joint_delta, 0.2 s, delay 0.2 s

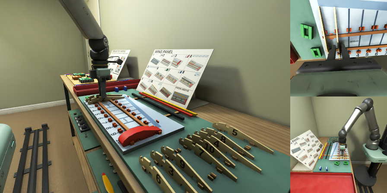R joints -6 25 23 112 -13 46 38, 458 200 62, 0 0 -100, -1 -100 0, 18. Torso joints 489. Camera 265 -420 250, 54 78 -30, 82 -57 1

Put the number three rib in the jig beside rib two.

R570416470534559534506503
